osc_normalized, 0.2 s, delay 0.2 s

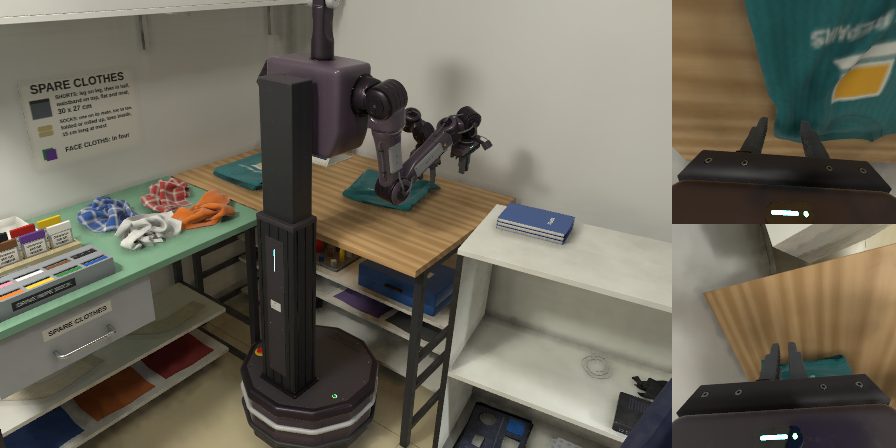R 497 -291 982, 29 11 -95, -95 12 -28, 12. L 585 -97 869, 28 0 -96, 7 100 2, 46. Base. Camera -1253 -1132 1661, 70 57 -43, 64 -77 2

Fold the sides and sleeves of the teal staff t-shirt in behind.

[0.033, 0.022, -0.012, -0.074, -0.025, 0.198, 0.79, -0.008, 0.048, 0.054, 0.000, -0.007, 0.026, 0.16, 0.000, 0.000, 0.000]
